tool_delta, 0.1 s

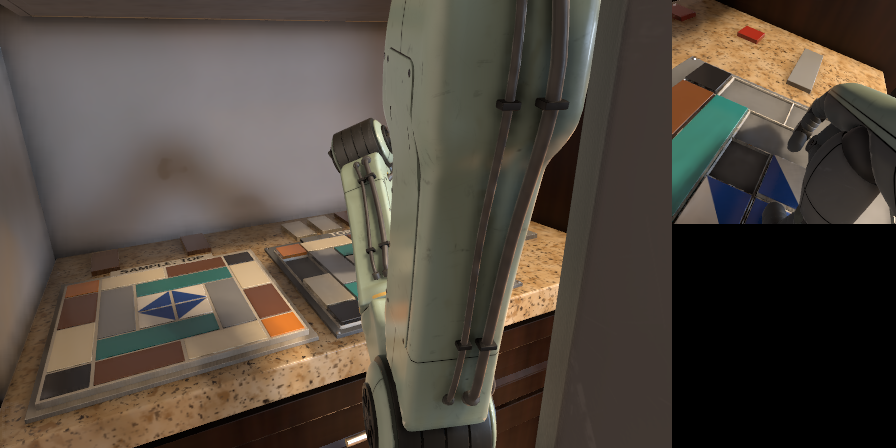R 106 316 732, -14 95 27, 91 1 42, 38, tips 18 15 135, 22 91 131, 8 54 76, -14 52 68. Base. Camera 341, -1 32 95, 100 3 0

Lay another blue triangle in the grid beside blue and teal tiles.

R534489501499499500497t503505497i500501501m500499506r500498505 B500500500
